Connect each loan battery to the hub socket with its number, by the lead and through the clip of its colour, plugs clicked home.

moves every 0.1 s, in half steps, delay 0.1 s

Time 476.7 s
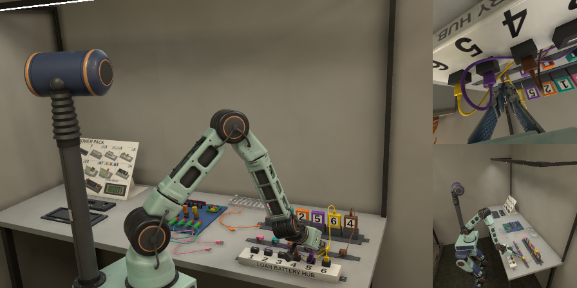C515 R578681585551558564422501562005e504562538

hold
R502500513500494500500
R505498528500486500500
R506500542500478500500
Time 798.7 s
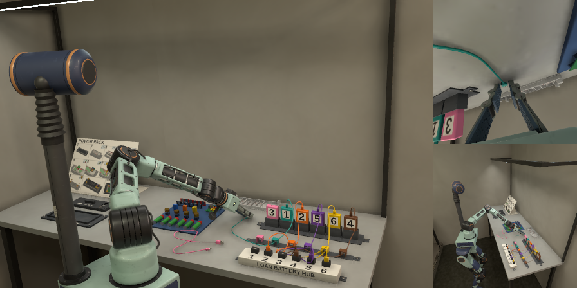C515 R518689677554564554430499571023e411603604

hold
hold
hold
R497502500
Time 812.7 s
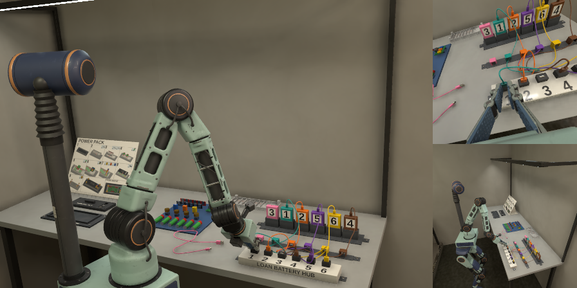C515 R519678587530571564590501456014e467547551

R499506502496500502500
hold
hold
hold
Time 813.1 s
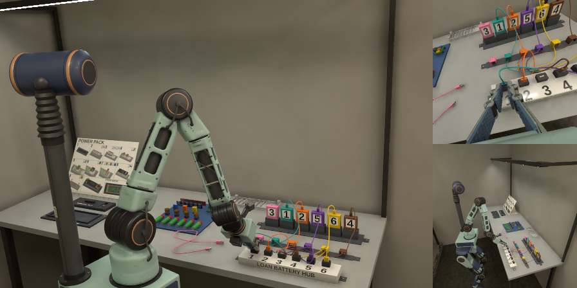C515 R519678587530571563590501456014e466547551

hold
hold
hold
hold
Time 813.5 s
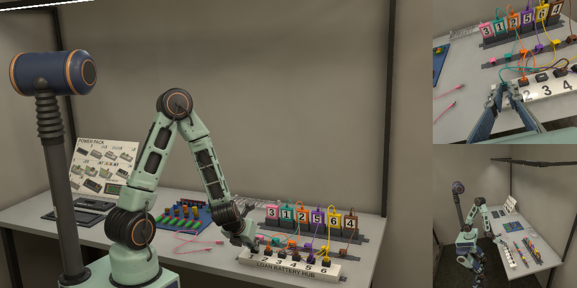C515 R519678587530571563590501456014e466547551

hold
hold
hold
hold
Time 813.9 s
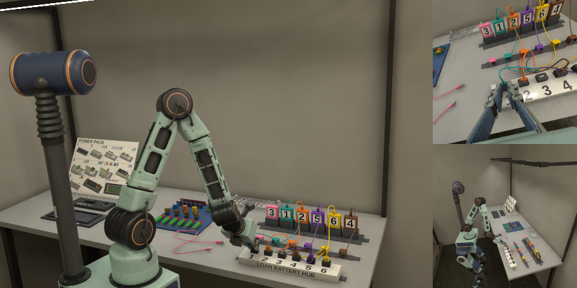C515 R519678587530571563590501456014e466547551

hold
hold
hold
hold
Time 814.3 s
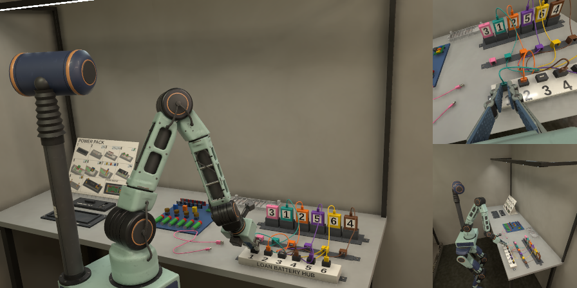C515 R519678587530571563590501456014e466547551

hold
hold
hold
hold
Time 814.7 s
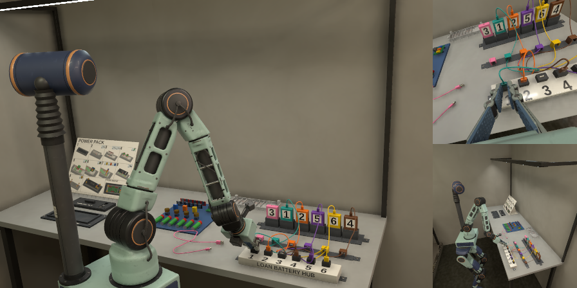C515 R519678587530571563590501456014e466547551

hold
hold
hold
hold
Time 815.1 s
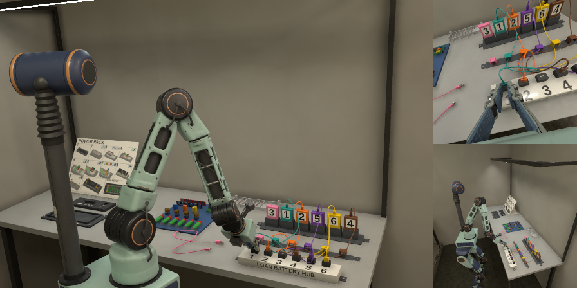C515 R519678587530571563590501456014e466547551

hold
hold
hold
hold
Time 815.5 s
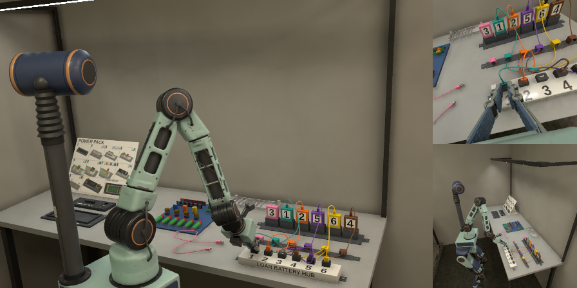C515 R519678587530571563590501456014e466547551

R499506502499500502512
hold
hold
hold
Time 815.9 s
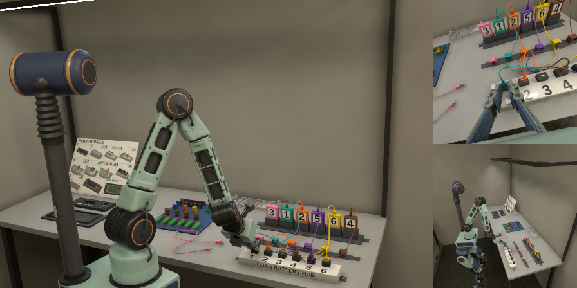C515 R519678587530571563590501456025e466547551

hold
R501498498496500502500
R498490496492500503500
R492478493484498510500
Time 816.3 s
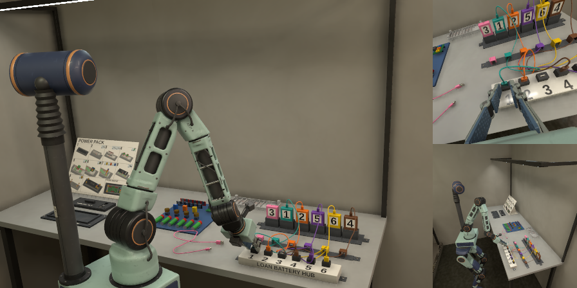C515 R519678587529573561590501456026e464546550

R489464488474494514491
R491454489472488510500
R491452495478480507500
R487452499482470505500
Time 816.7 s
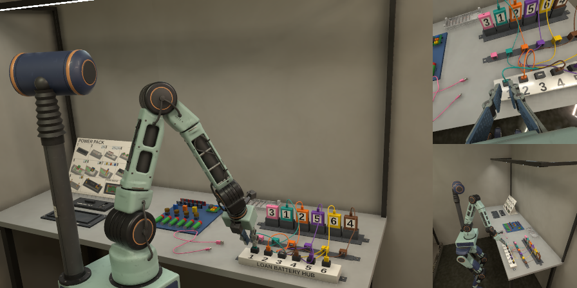C515 R516670585519585549593501462017e453539538

R478444504489452504500
R467436511495436503500
R461440517494428500500
R456456523491424498500
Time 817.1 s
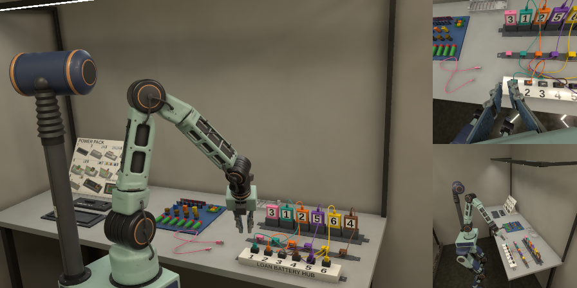C515 R511657586499589546600500501017e449537534

R447478530486426495500
R439496537477428490500
R433510540470430482500
R432516541466432475500
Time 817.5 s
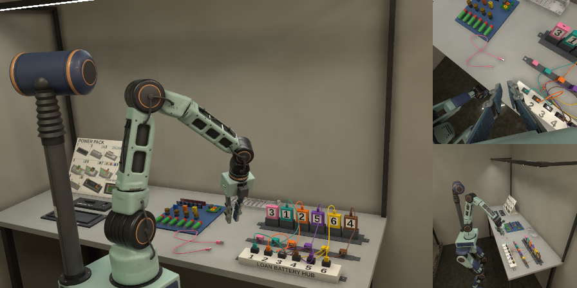C515 R499653593484595527584499554017e447537538

R437520538465438467500
R444524533469444460500
R451530526473448455500
R453538523475450449500e448506535
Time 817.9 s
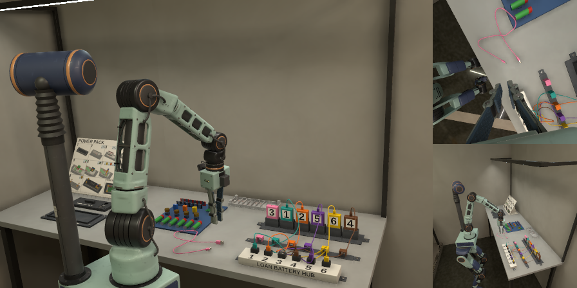C515 R486658600505600498551499586017e439538544

R455542521479452445500
R454542519483452443500
R457544516489454440500
R457544516495456439500
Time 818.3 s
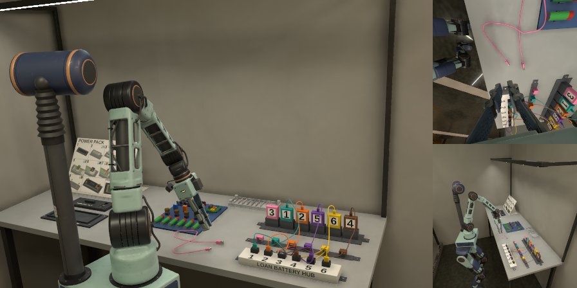C515 R476667605548588493517499599017e424542554

R454546516498462451500
R459544517500472463500
R471536512500484479500
R481526507499492489500
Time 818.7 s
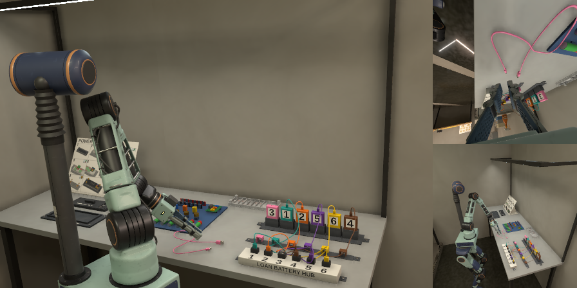C515 R467676608575566508491499600017e402553566

R492512503
hold
R500500500
hold
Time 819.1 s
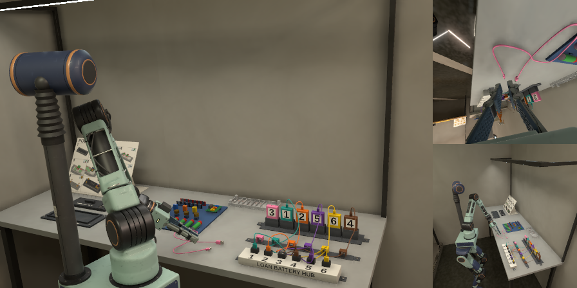C515 R465679609576564509489500599017e400555567

hold
hold
hold
hold
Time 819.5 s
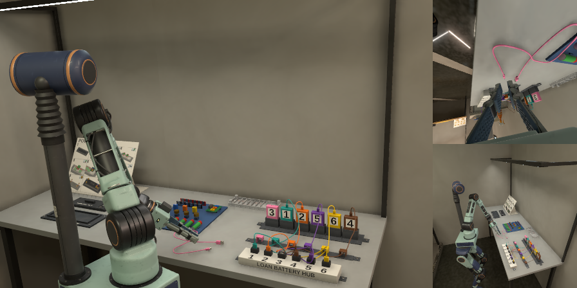C515 R465679609576564509489500599017e400555567

hold
hold
hold
hold
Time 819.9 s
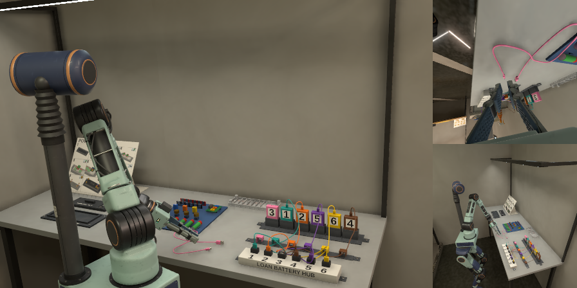C515 R465679609576564509489500599017e400555567

hold
hold
hold
hold
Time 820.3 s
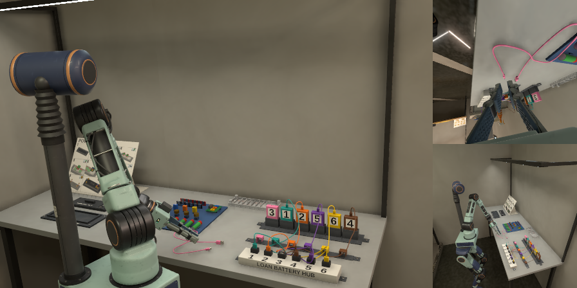C515 R465679609576564509489500599017e400555567

hold
hold
hold
hold
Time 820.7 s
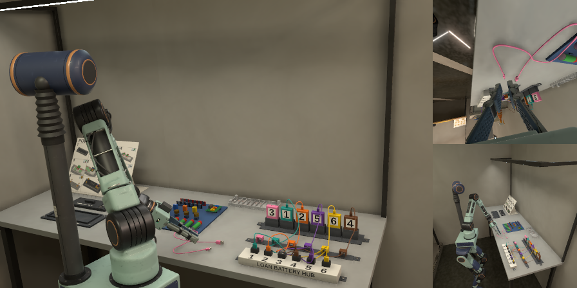C515 R465679609576564509489500599017e400555567

hold
R511510502501502496500
R524524503502502489500
R533534505502502483500
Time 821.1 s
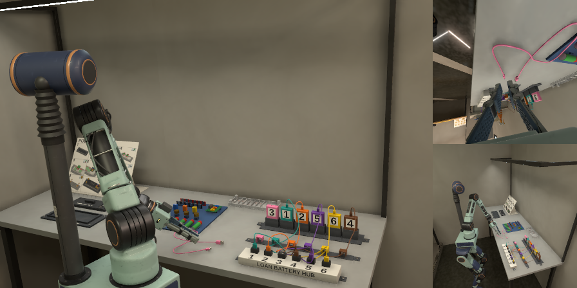C515 R467680609578562508490499599017e398559570

R536536505502502483500
R529530504502502489500
R517522502
R507516501
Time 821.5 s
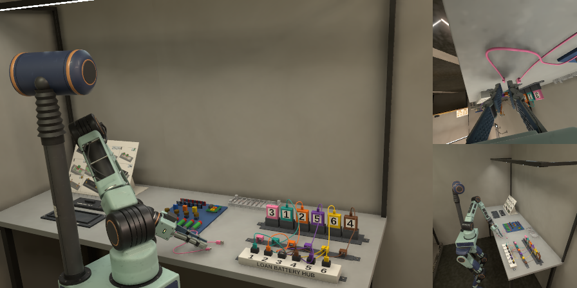C515 R474687610584554508491499600017e391570578

R502512501
R499512502
R500510500
R500506500
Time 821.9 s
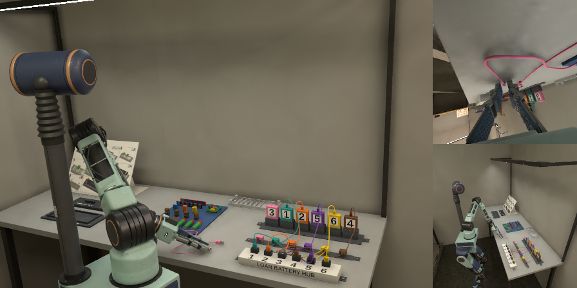C515 R474690610584553508491499600017e391573580

hold
hold
hold
hold
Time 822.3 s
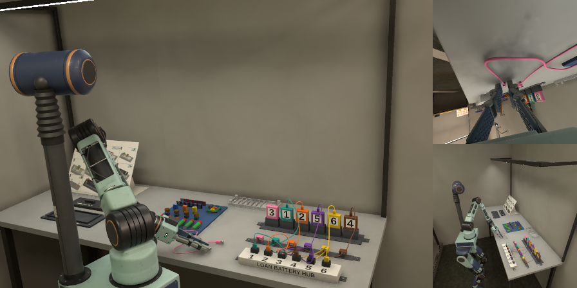C515 R474690610584553508491499600017e390573580

hold
hold
hold
hold
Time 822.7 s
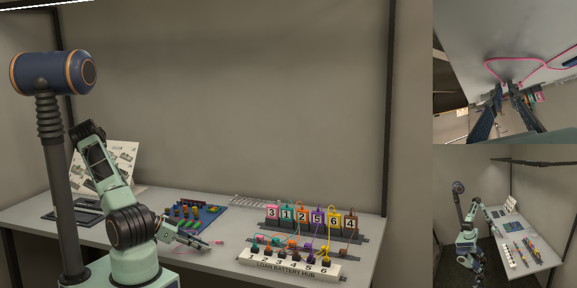C515 R474690610584553508491499600017e390573580

hold
hold
hold
hold
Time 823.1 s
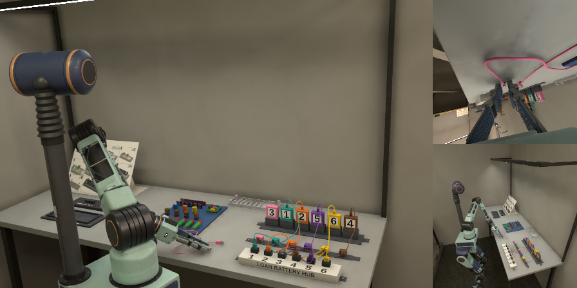C515 R474690610584553508491499600017e390573580

R498502499
R498500499
hold
R498502499
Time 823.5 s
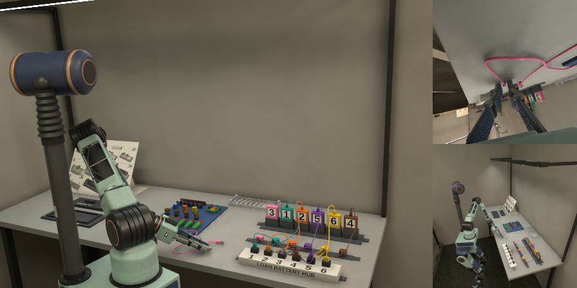C515 R474690610584554508491499600017e391572579

R498502499500500500483
hold
R499502502
hold
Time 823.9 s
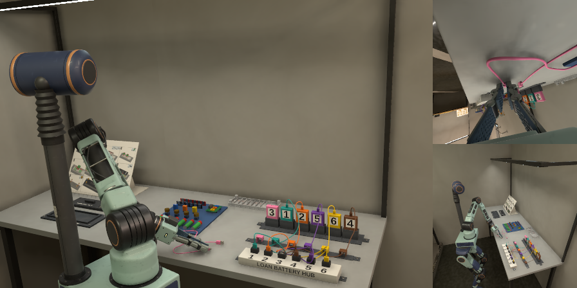C515 R474690610584553508491499600006e390572579

hold
hold
hold
hold
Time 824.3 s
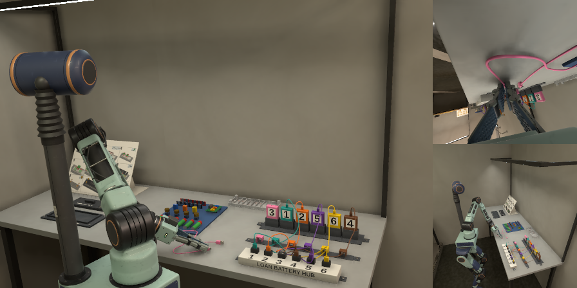C515 R474690610584553508491499600005e390572580

hold
hold
hold
hold
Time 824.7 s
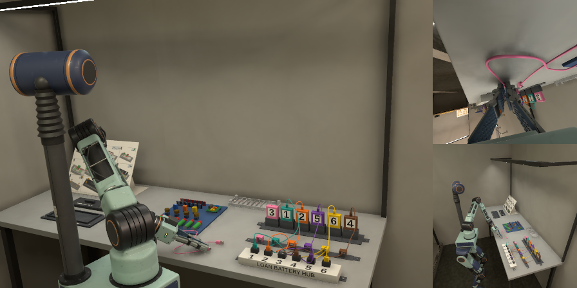C515 R474690610584553508491499600005e390572580

hold
hold
hold
hold
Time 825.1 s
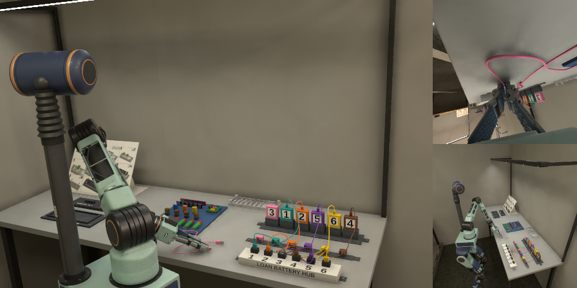C515 R474690610584553508491499600005e390572579

hold
hold
hold
hold
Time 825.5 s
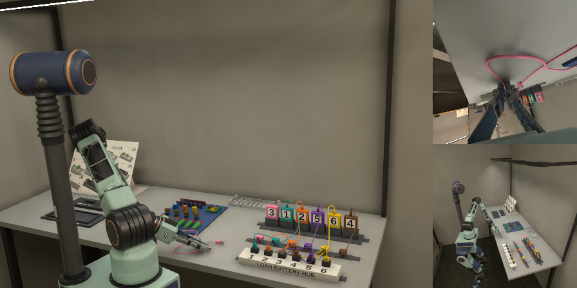C515 R474690610584553508491499600005e390572579

hold
R500492500
R500480500500498503500
R502462501500498506500
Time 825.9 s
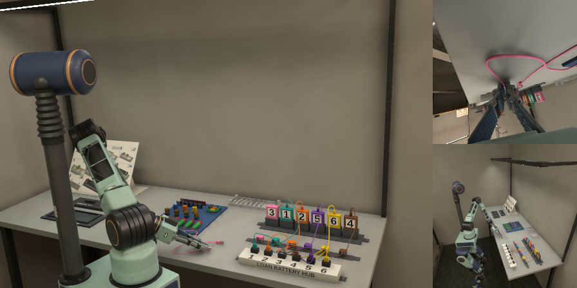C515 R474689610584554508491499600005e392570578

R506444505502498510500
R512426513504498514500
R517408520507498519500
R522400530510496528500
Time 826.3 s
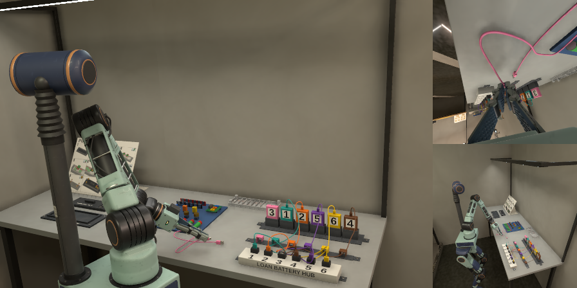C515 R476675612578561511489496599005e406551565

R529396536513494530500
R541404541513490527500
R551414545511484521500
R565434544508478512500
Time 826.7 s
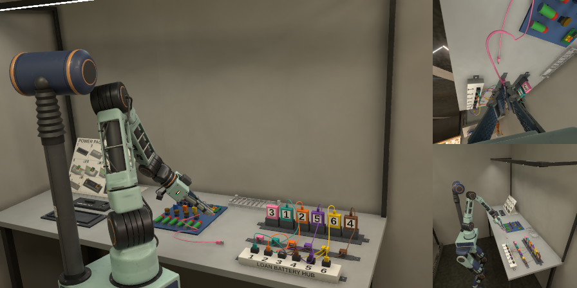C515 R483653620562576522485484598005e427538543

R576454535503472505500
R585484516498460499500
R582512495494450495500
R561524485492456493500
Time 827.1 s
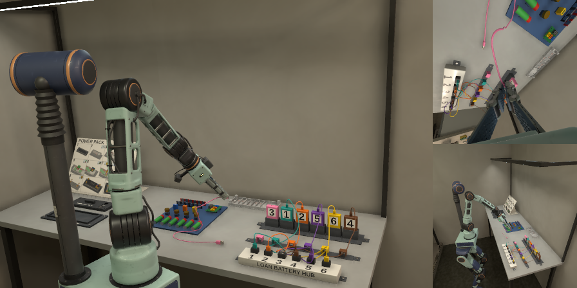C515 R500646625552578536462483591005e434536540

R539524483495468493500
R526524486495474493500
R524526484494476495500
R533530481494474495500e532506512
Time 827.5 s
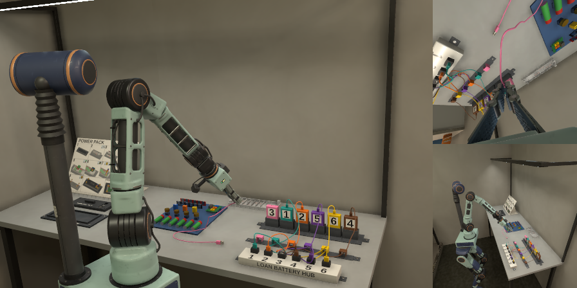C515 R509651622545577545440489579005e438537542

R549550471495460490500e546514532
R562568459498450487500e557528563
R565578456503454487500e565542584
R558572461505466488500e571554583
